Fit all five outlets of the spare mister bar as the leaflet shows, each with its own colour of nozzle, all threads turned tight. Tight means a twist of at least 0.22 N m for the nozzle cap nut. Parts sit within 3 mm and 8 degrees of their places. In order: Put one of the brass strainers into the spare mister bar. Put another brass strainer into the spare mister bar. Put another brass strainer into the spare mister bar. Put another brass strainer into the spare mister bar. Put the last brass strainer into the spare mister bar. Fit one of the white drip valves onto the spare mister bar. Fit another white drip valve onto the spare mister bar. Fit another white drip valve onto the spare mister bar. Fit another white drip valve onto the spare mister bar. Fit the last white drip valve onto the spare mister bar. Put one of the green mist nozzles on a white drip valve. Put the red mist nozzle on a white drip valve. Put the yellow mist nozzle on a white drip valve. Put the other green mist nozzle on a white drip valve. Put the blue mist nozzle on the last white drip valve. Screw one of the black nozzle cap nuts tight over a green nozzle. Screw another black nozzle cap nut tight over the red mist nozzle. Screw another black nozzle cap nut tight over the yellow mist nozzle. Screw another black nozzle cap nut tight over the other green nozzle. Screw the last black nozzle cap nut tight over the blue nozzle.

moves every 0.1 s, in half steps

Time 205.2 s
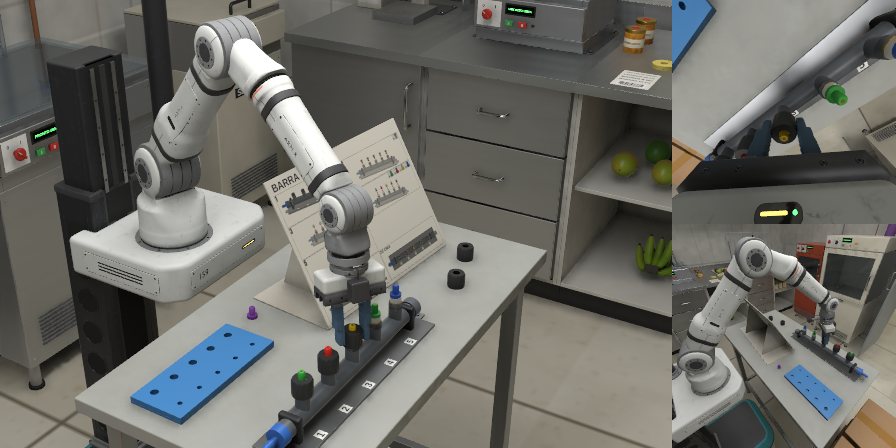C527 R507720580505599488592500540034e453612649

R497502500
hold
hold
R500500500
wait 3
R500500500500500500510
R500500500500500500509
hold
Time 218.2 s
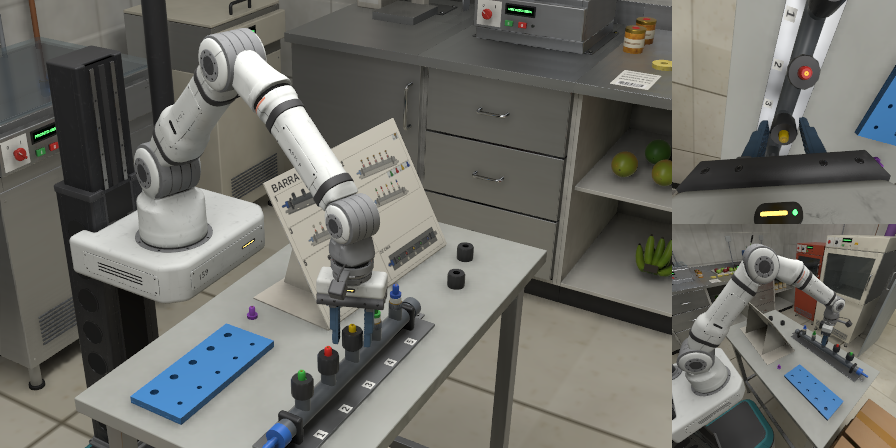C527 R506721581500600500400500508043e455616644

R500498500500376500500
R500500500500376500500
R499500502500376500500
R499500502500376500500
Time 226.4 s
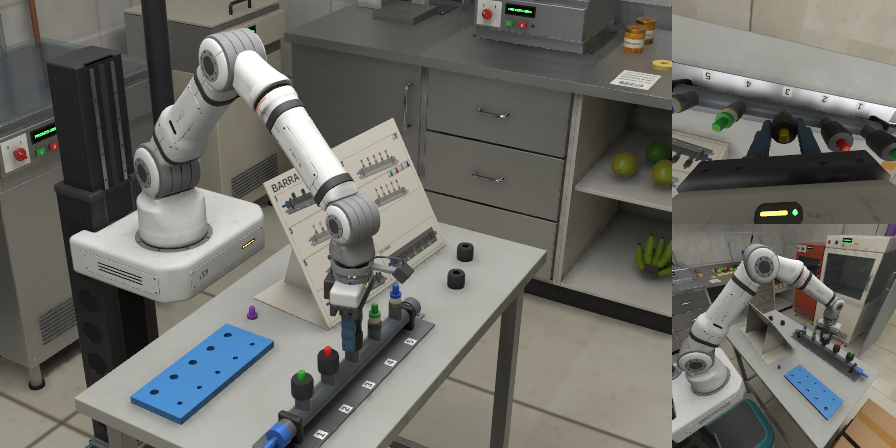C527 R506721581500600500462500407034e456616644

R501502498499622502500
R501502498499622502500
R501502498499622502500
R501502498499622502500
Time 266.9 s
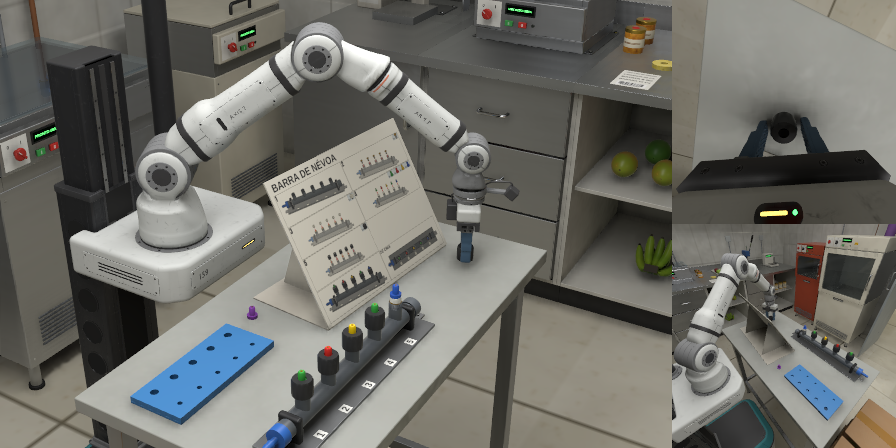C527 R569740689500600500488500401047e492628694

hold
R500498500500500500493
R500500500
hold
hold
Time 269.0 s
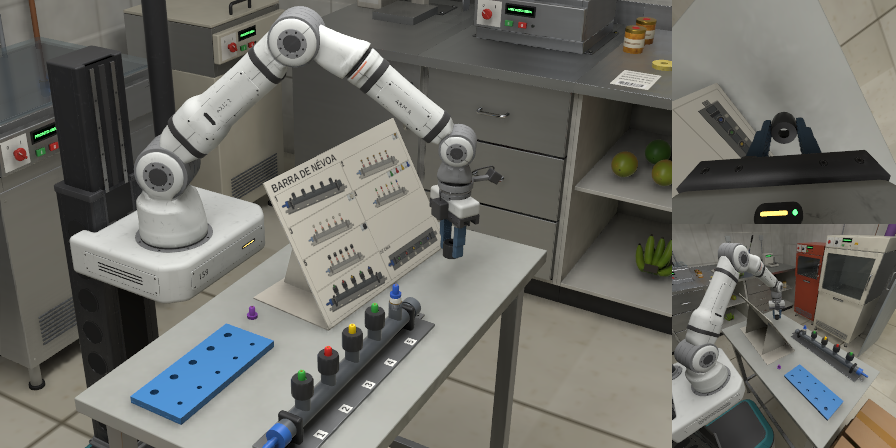C527 R558727669500600501552500414034e481617684

R448466408499418502500
R448466408499418502500
R448466408500418500500
R451466408500418500500
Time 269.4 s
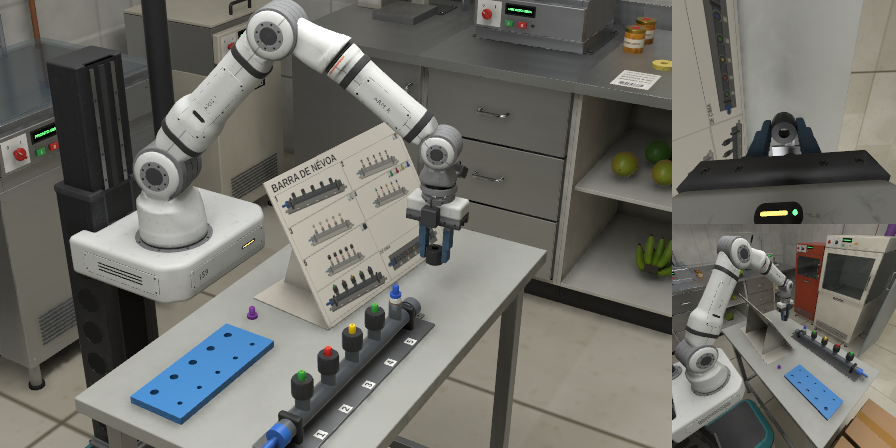C527 R547720650500600501591500458034e472612677

R451466408500418500500
R450466410500418500500
R450466410500420500500
R450466410500420500500
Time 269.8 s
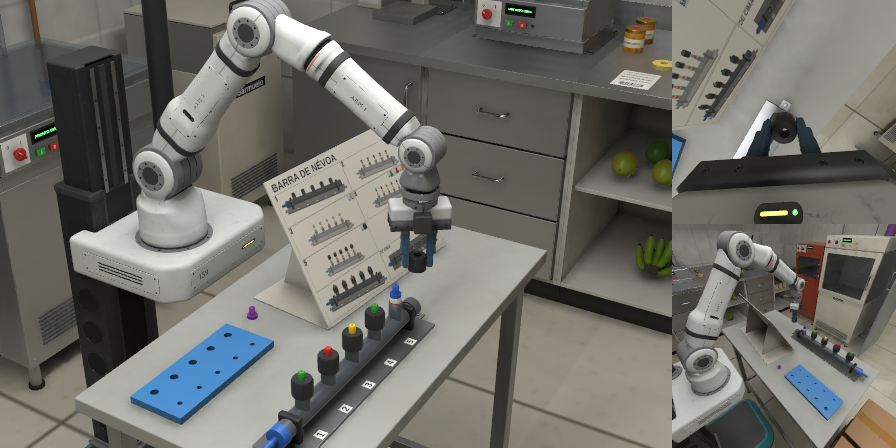C527 R537713631500600501599500515034e465609670

R452468414500426500500
R458474422500436500500
R467494442500454500500
R481516464500472500500
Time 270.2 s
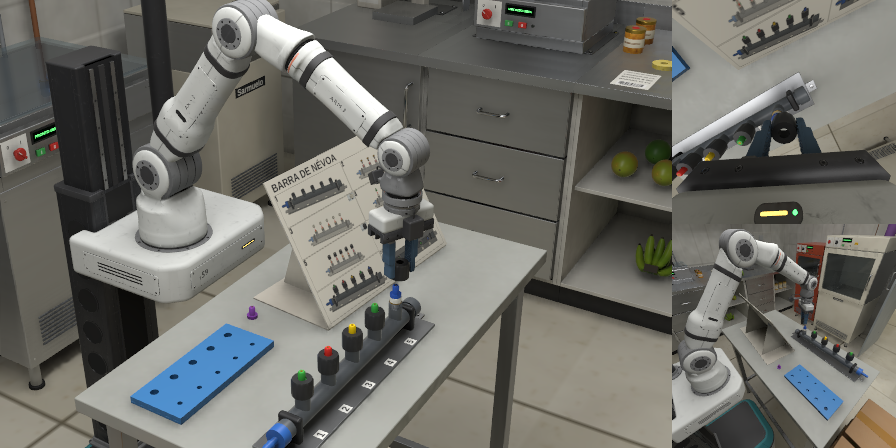C527 R528708615500600501582500557034e460608664

R491526482500488500500
R497524495
R497516500
R499508502
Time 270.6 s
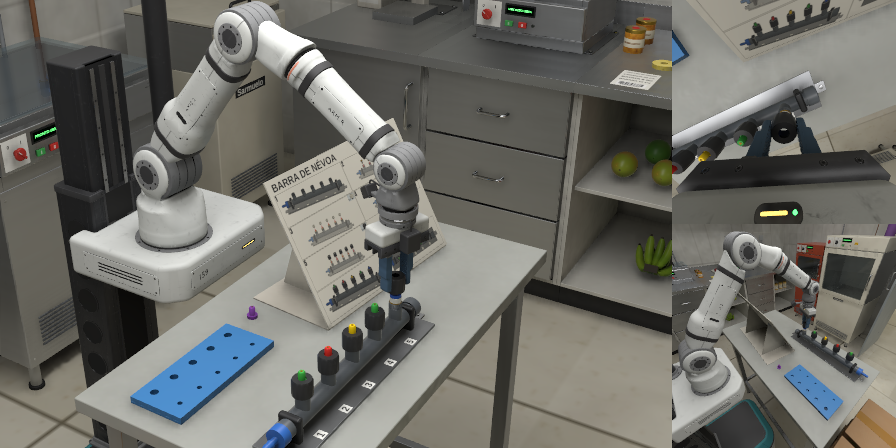C527 R526713613500600501579500561034e461609662

hold
hold
hold
R500502500
R502504501498498499500
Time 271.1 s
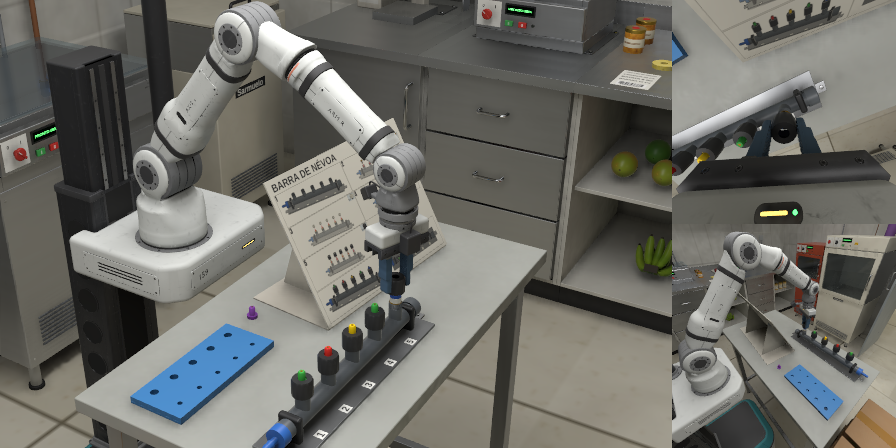C527 R527714613500600501579500561034e461609662

R502508501
R499508502
R499510502
R500512500
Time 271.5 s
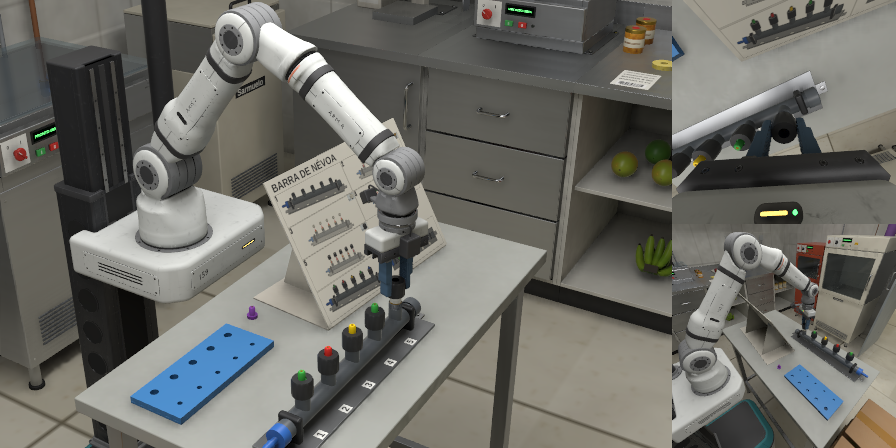C527 R527716613500600500578500562034e461610662

R500512500
R500512500
R500510500
R500510500
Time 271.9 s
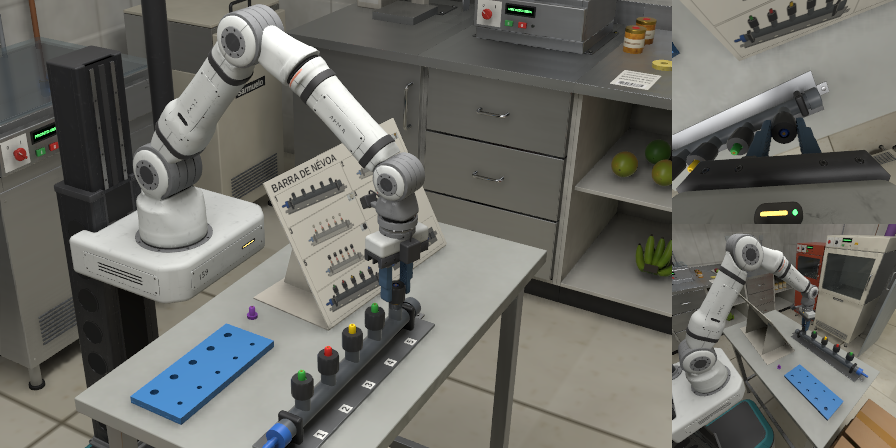C527 R527718613500600500578500562034e462611661

R500512500
R497512500
hold
R497502500
hold
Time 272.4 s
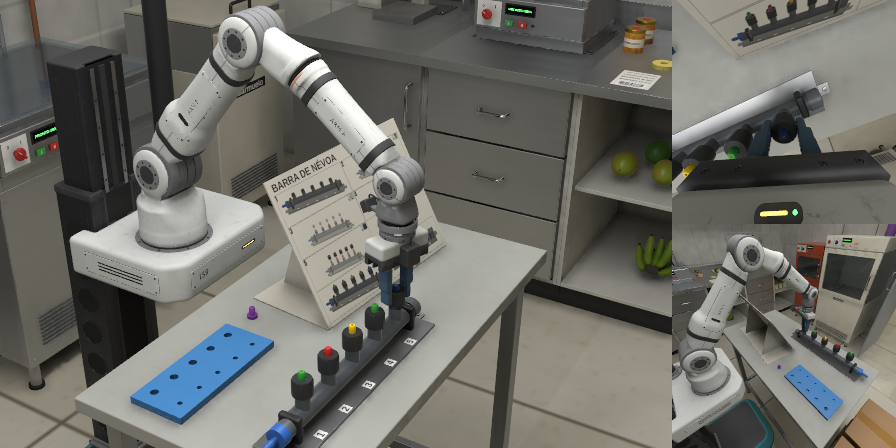C527 R527720613501600500578500562034e463611661

hold
R497502500500550503500
R497502500500600503500
R497502500500622500500
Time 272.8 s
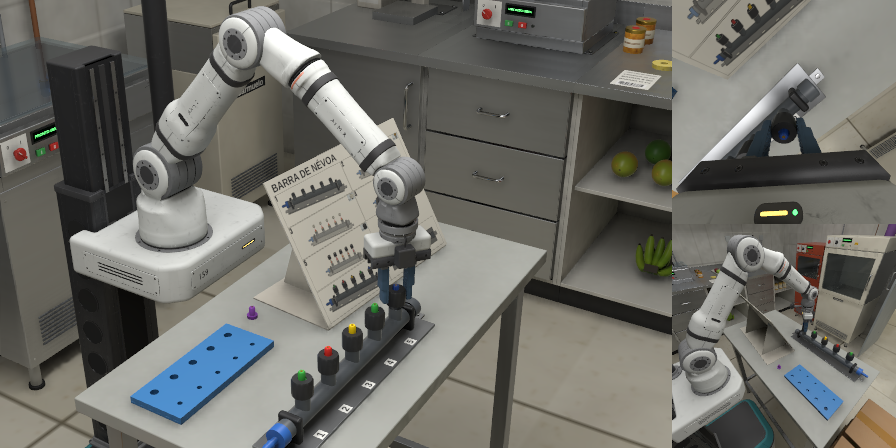C527 R527720613500600500598500522034e463611660

R497502500499624502500
R497502500500626503500
R497502500499626502500
R497502500499624502500
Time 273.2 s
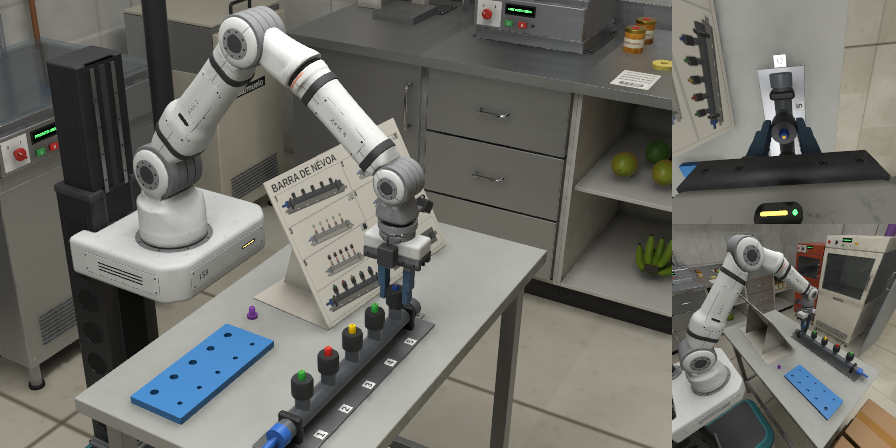C527 R527720613500600500578499438034e463611661

R497502500500624503500
R497502500502624501500
R497502500500626500500
R498502499500626503500
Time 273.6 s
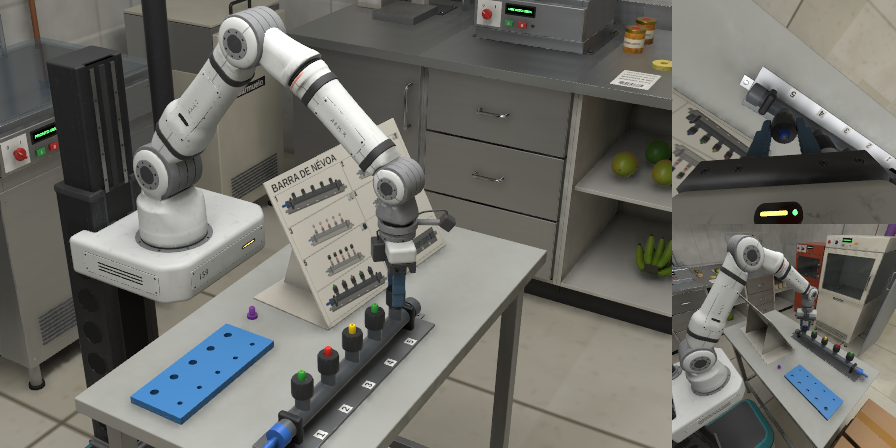C527 R527720613500600500500500400034e463611661

R498502499502624501500
R498502499500624500500
R498502499499624502500
R498502499499624502500
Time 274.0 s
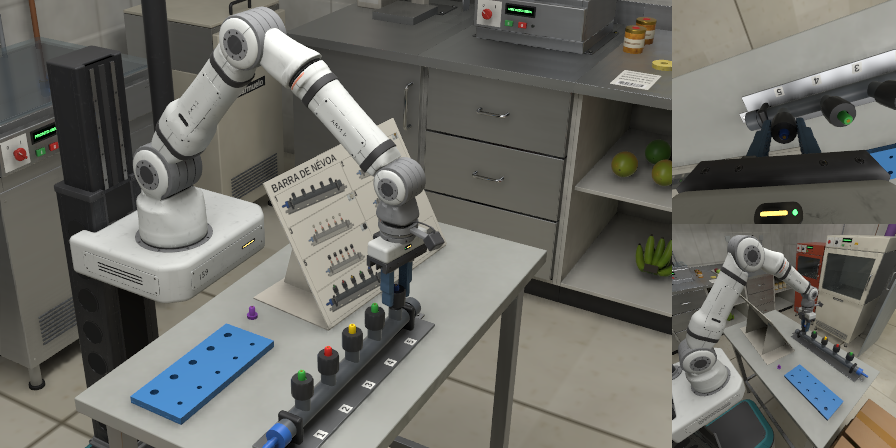C527 R527720613500600500423500436034e463611660

R498502499499624502500
R498502499499626502500
R498502499499624502500
R498502499499624502500
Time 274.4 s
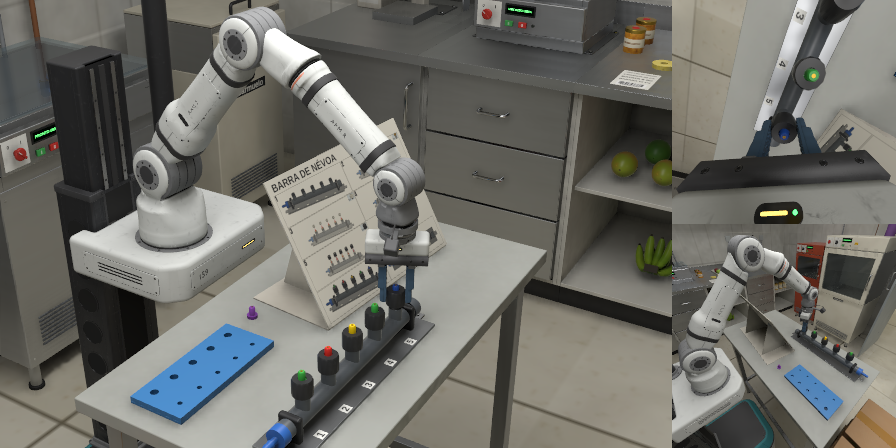C527 R527720613500600500400500510034e463611660

R498502499499624502500
R498502499499624502500
R498502499499624502500
R498502499499624502500
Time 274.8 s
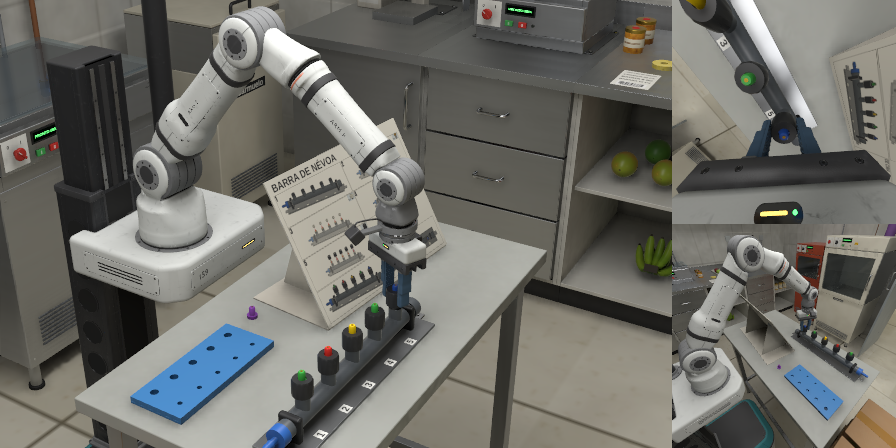C527 R527720613501600500455500589034e463611660

R498502499500624503500
R498502499500620503500
R498502499499608502500
R498502499499568502500
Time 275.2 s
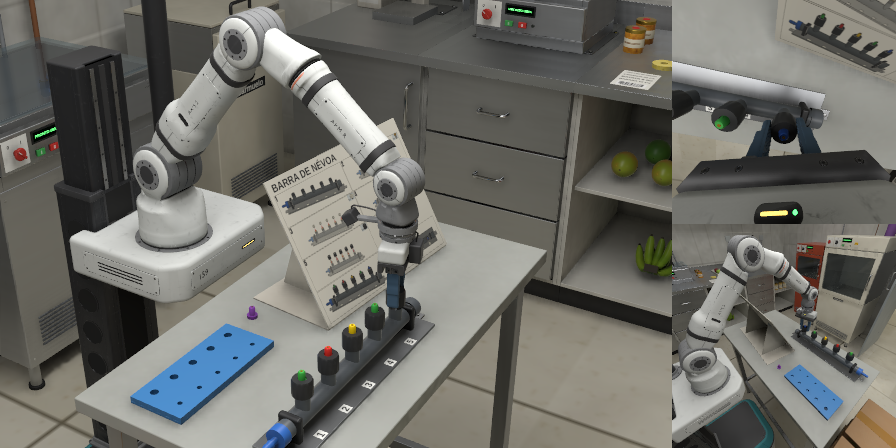C527 R527720613500600500533500594034e463611660

hold
R498502499500504500500
hold
hold
R500500500500500500500
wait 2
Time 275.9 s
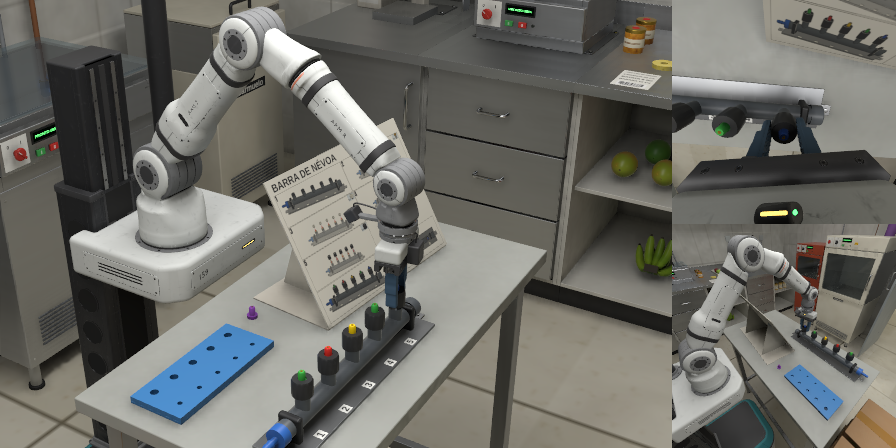C527 R527720613500600500538500593034e463611660

hold
R500500500500500500510
R500500500500500500509
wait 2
R500500500500496500500
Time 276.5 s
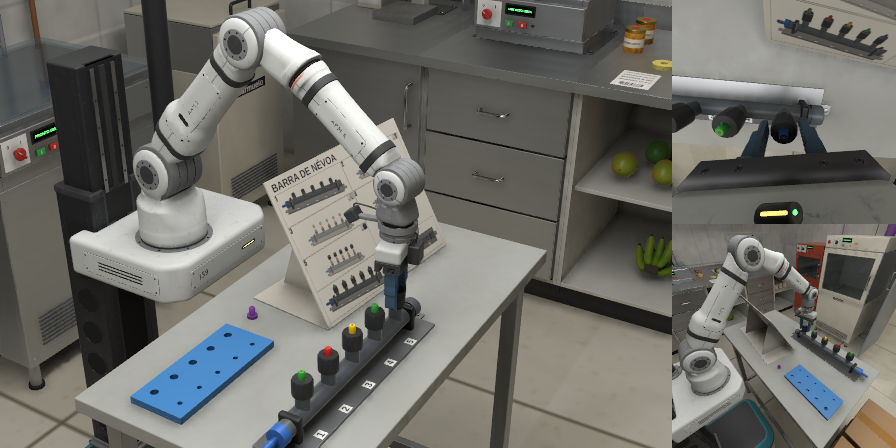C527 R527720613500600500538500593043e463611660

R498500499500458500500
R498500499500412500500
R500500500500384500500
R500498500500378500500
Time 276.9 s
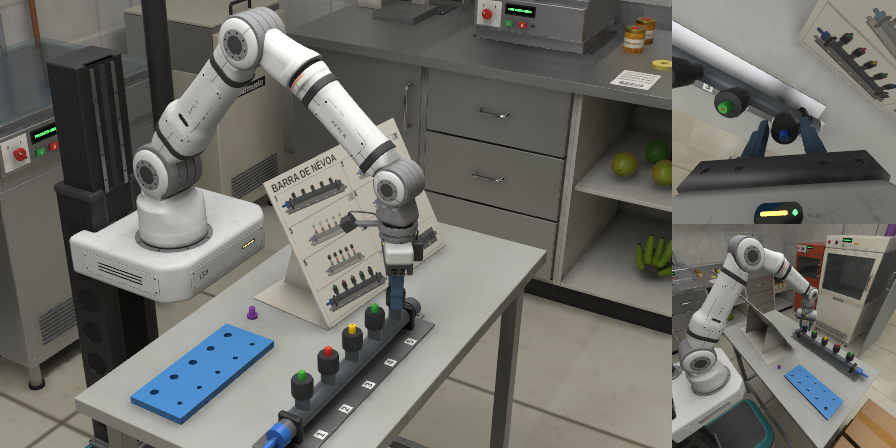C527 R527721613500600500486500599043e463612660

R500498500500376500500
R500500500503376500500
R499500502503376500500
R500500500500378500500
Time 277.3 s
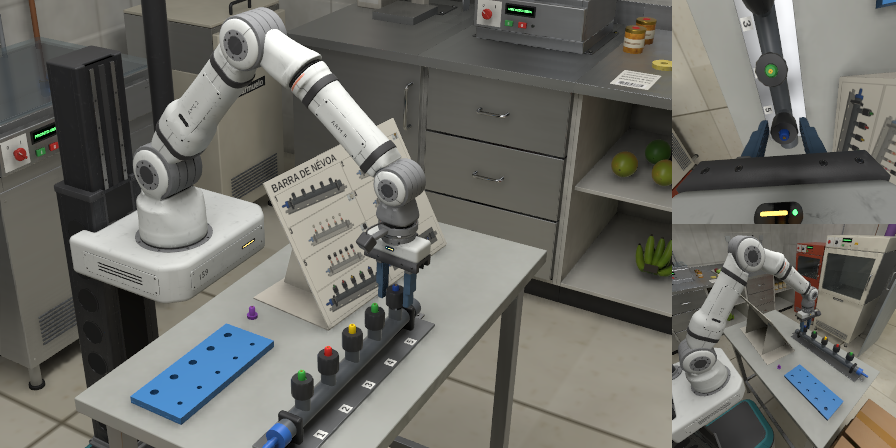C527 R527721613500600501414499552043e463612660

R500498500500376500500
R499500502500376500500
R500500500501376498500
R500500500501376498500
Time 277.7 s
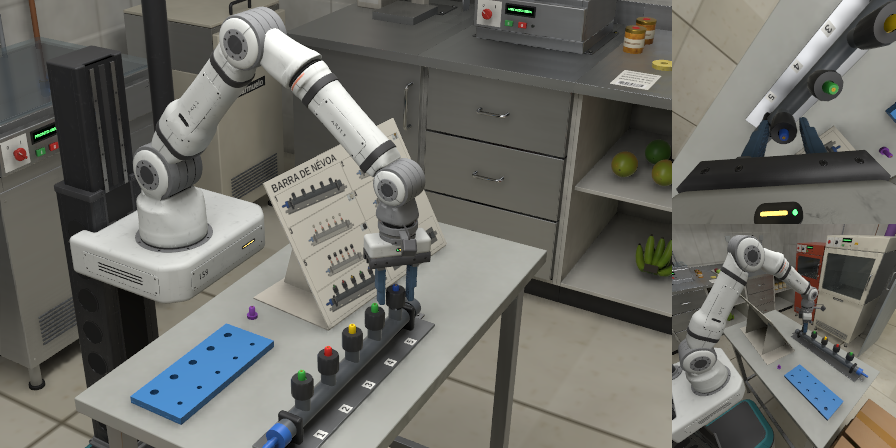C527 R527720613500600500406500466043e463611660

R500498500500376500500
R499500502500378500500
R499500502502378501500
R500500500502376501500
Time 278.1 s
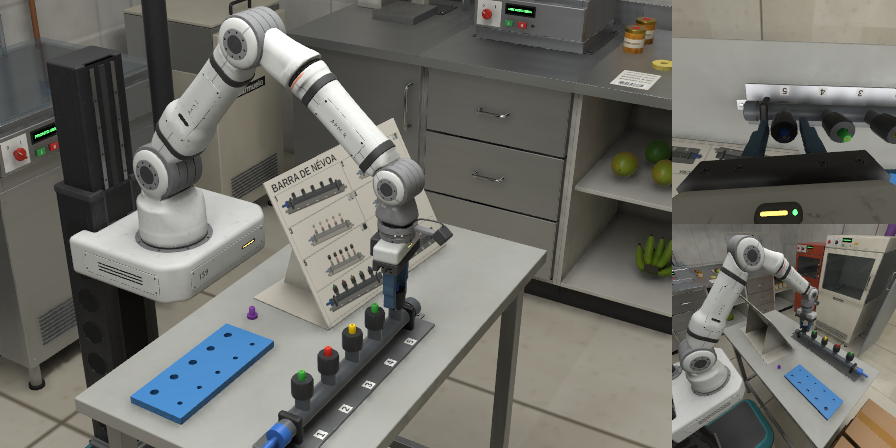C527 R527720613500600500467500406043e463611660

R500500500500376500500
R500500500501376498500
R498498499501376498500
R498500499500378500500
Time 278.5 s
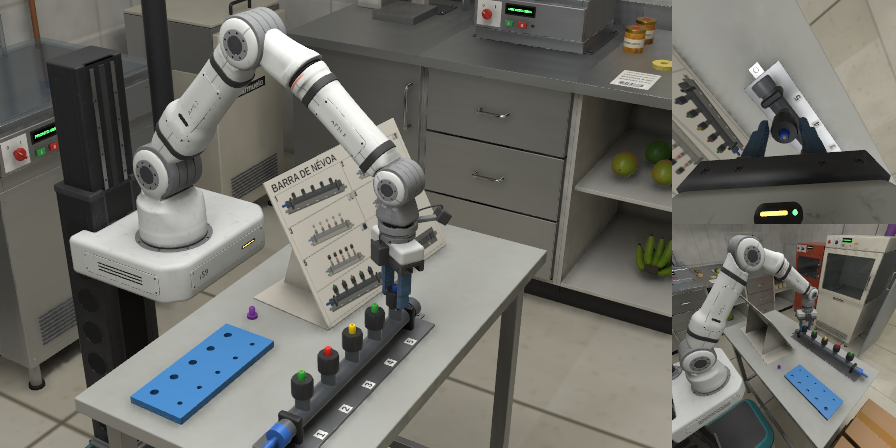C527 R527720613500600500553500415043e463612660

R500500500500394500500
R499500502500416500485
R500500500500450500500
R500498500500480500500
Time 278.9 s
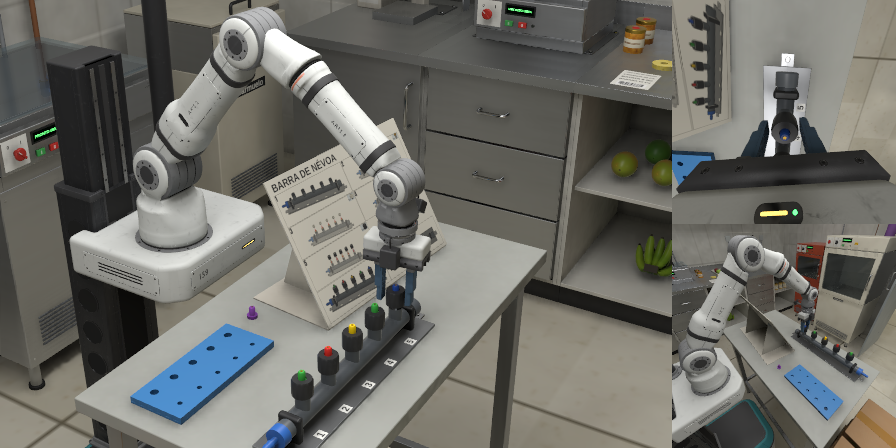C527 R527721613500600500592500461043e463612660

hold
hold
hold
R499500502500504500500
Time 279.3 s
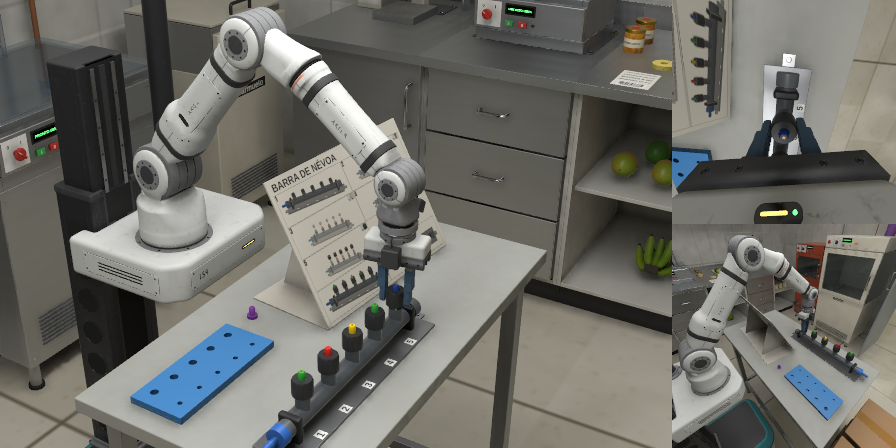C527 R527720613500600500593500463034e463612660

R499500502500540500490
R499500502500588500500
R499500502500616500500
R499500502500622500500
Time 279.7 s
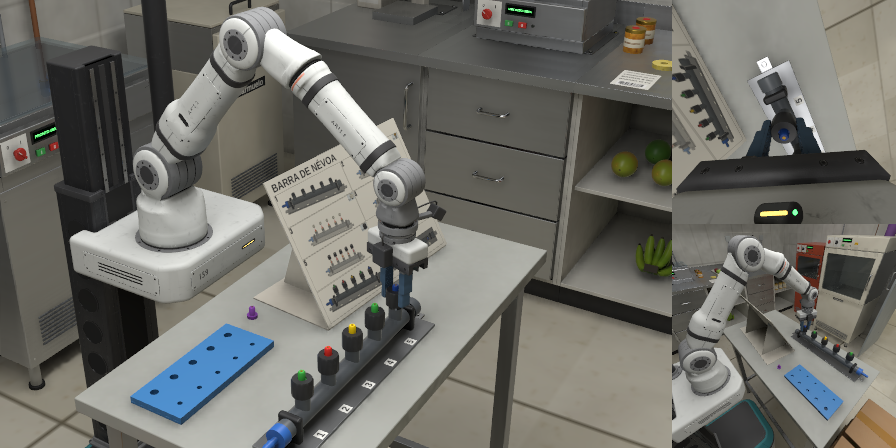C527 R527720613500600500553500415034e463611660

R499500502500624500500
R499500502499624502500
R500500500499624502500
R500500500499624502500
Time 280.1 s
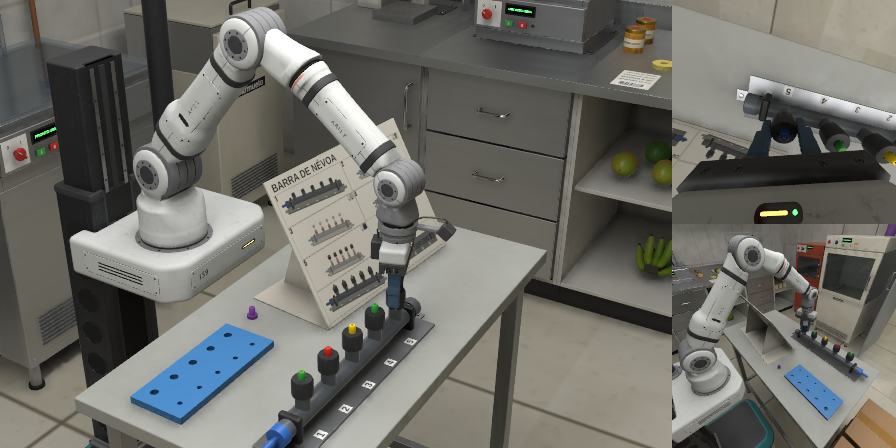C527 R527721613500600500468500405034e463612660

R500500500500624500500
R500500500499624502500
R500500500499624502500
R500500500499624502500
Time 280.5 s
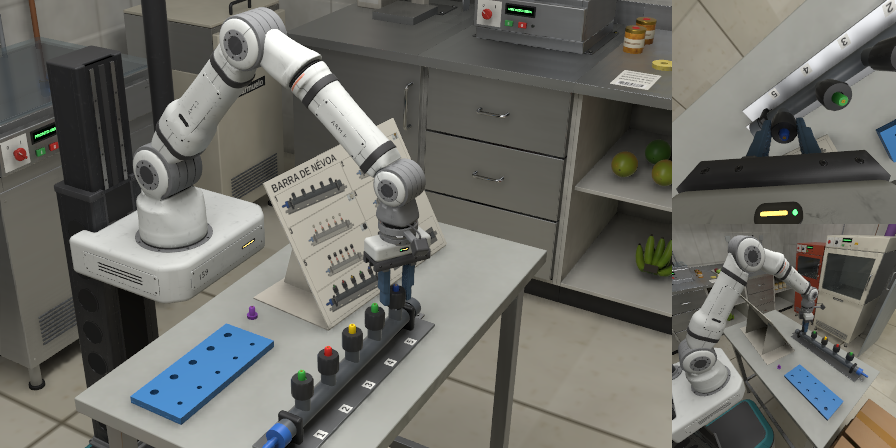C527 R527721613500600501406500466034e463612660

R498500499499624502500
R498500499499624502500
R498500499499624502500
R498500499499622502500
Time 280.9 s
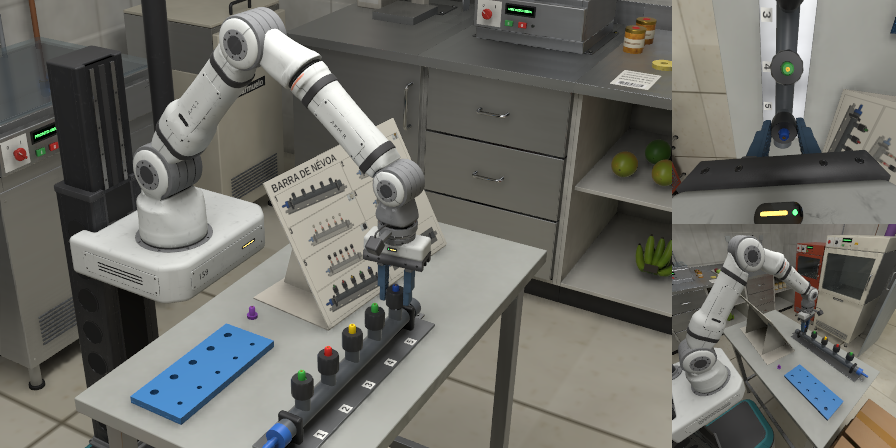C527 R527721613501600501415500552034e463612660

R498500499497622503500
R498500499497624503500
R498500499500624503500
R498500499500622500500
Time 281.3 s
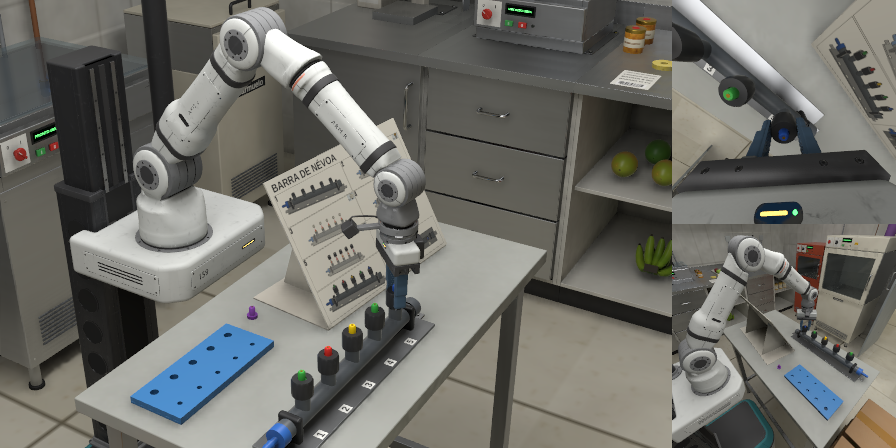C527 R527721613500600500486500599034e463612660

R498500499500606500500
R498500499500584500500
R498500499499552502500
hold
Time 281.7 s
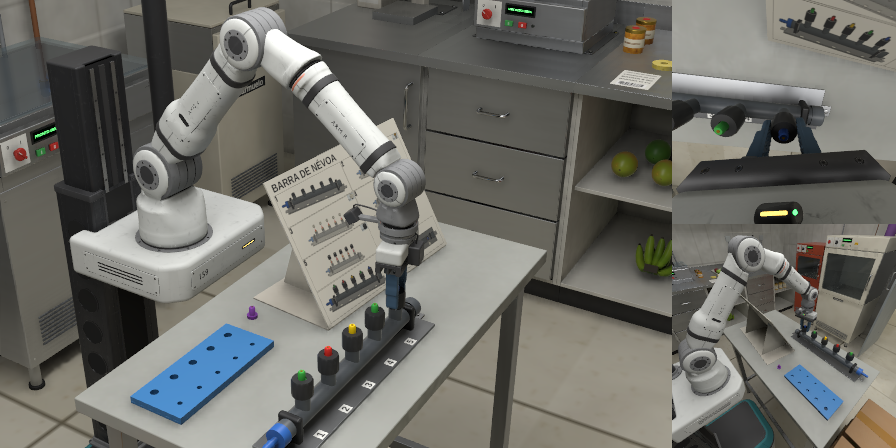C527 R527721613500600500537500593034e464612660

R498500499500504500500
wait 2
R498500499500500500510
R498500499500500500509
hold
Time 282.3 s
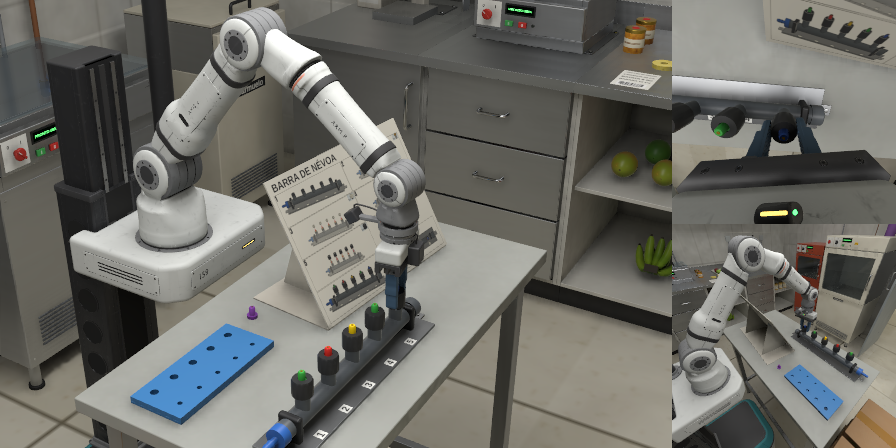C527 R527721613500600500538500593038e463612660

hold
R499498502500496500500
R499498502500460500500
R500498500500412500500
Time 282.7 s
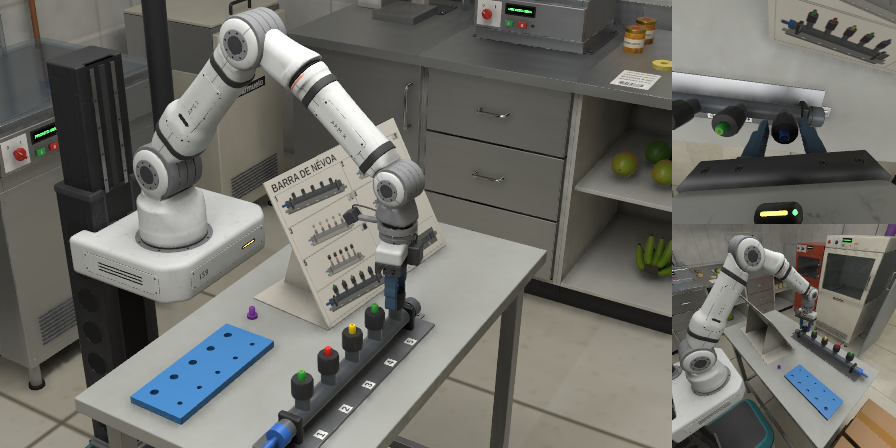C527 R527721613500600500528500596043e463612660

R500500500500384500500
R500500500500376500500
R500500500501376498500
R502500501501376498500
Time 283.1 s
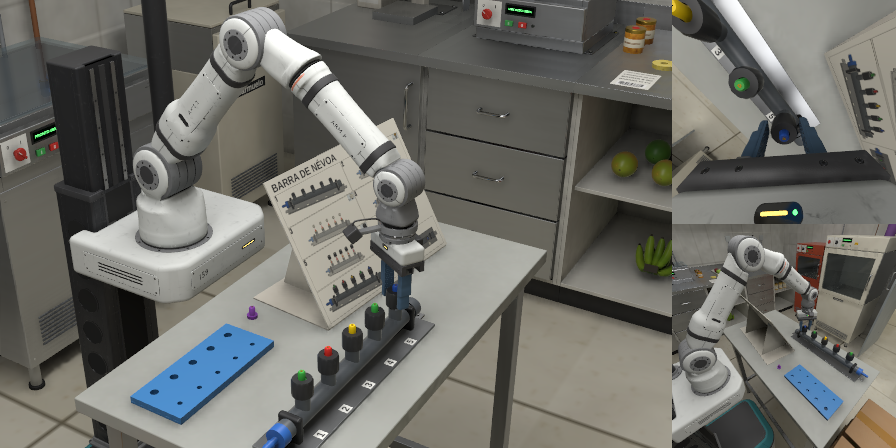C527 R527721613500600500445500583043e463612660

R500500500500376500500
R499500502500376500500
R499498502502378501500
R500498500502378501500
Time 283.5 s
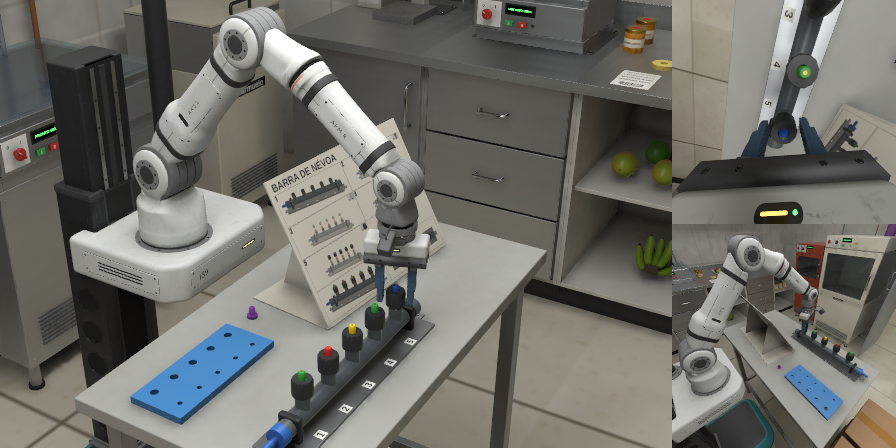C527 R527721613500600500400500510043e463612660

R500500500500376500500
R500500500501376498500
R500500500501376498500
R500500500500376500500
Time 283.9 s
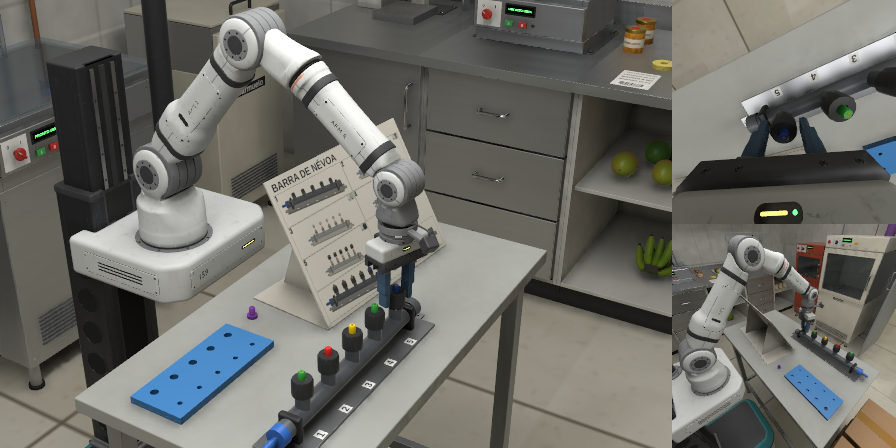C527 R527721613500600500430500429043e463612660

R499500502500376500500
R499498502500376500500
R498500499500378500500
R500500500500378500500
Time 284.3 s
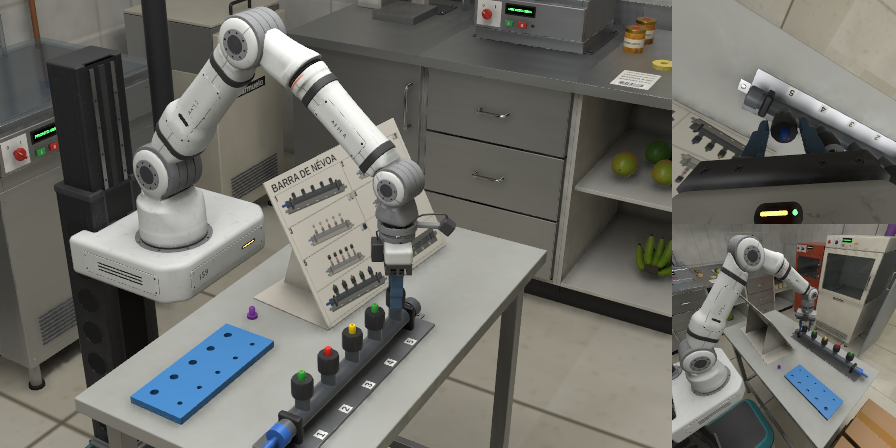C527 R527721613500600500511500401043e463611660

R500500500502376501500
R500498500502376501500
R498500499501394498500
R500500500501416498485
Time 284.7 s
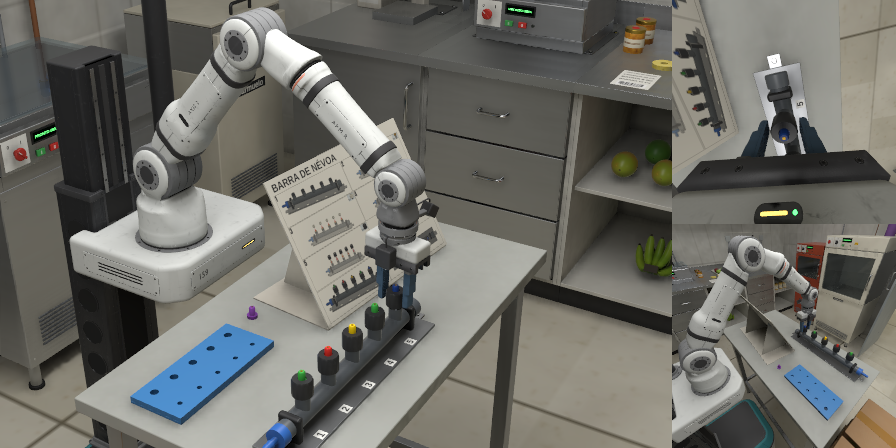C527 R527721613499600500577501437043e463612660

R500500500500450500500
R500500500500480500500
hold
hold
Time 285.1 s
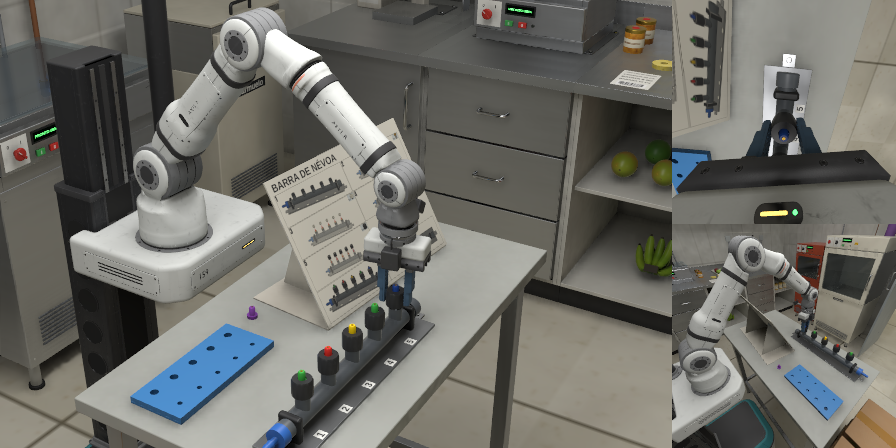C527 R527721613500600500593500463034e464612660

hold
R497498500500504500500
R497498500500540500490
R497498500499588502500
R499498502499616502500
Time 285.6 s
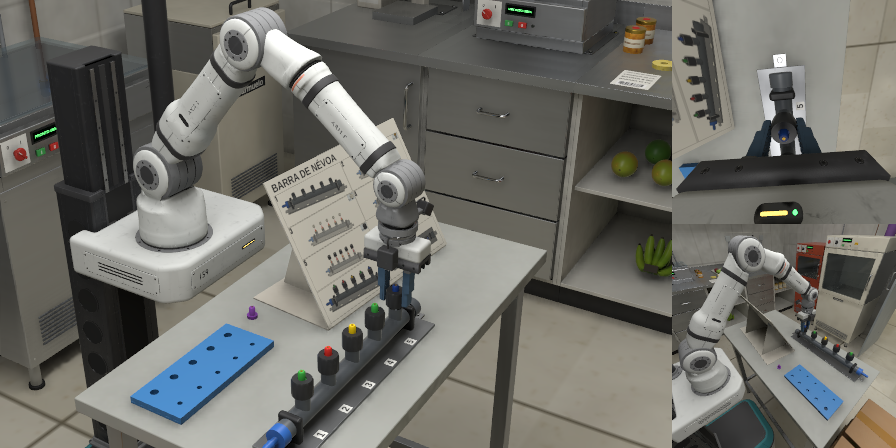C527 R527721613500600500578500438034e463612660

R499498502499624502500
R499498502499624502500
R499498502499624502500
R500498500500624500500
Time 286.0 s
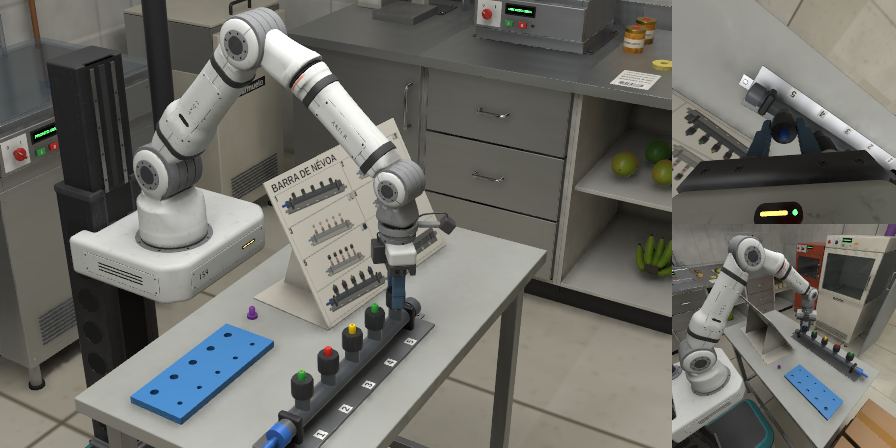C527 R527721613500600500501500400034e464612660

R500498500500624500500
R500498500499624502500
R500498500499624502500
R500498500499624502500
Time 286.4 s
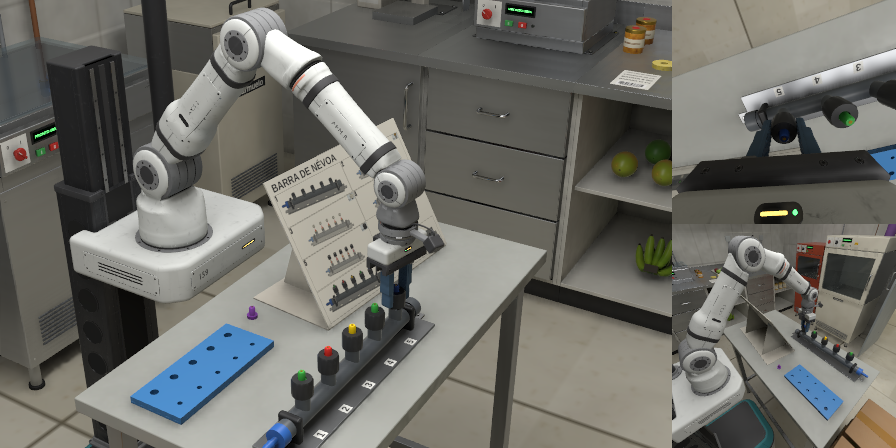C527 R527721613500600501423500437034e464612660

R500498500497624500500
R498498499497624500500
R498498499499624502500
R498498499499624502500
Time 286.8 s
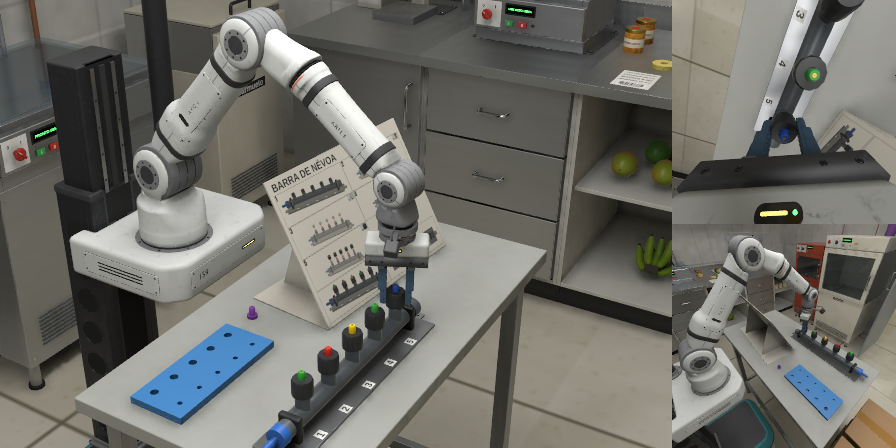C527 R527721613500600500402500521034e463612660

R498498499499624502500
R498498499499624502500
R498498499499624502500
R498498499499624502500
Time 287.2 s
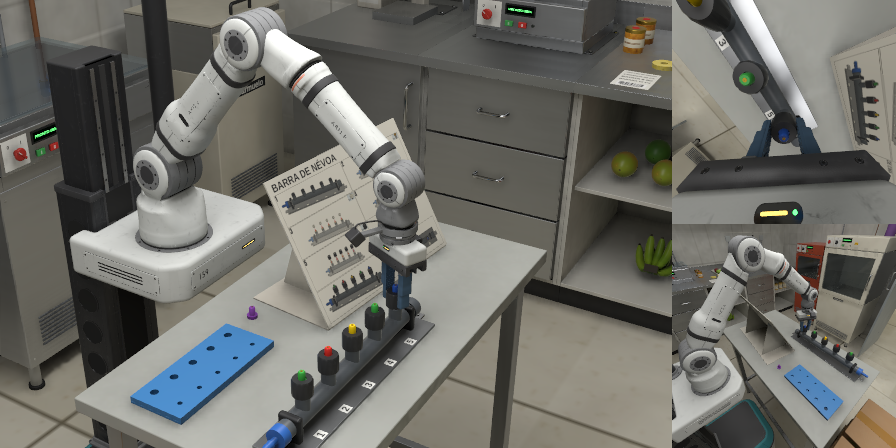C527 R527721613500600500455500589034e464612660

R498498499499622502500
R498498499500606500500
R498498499500584500500
R498498499500550500500
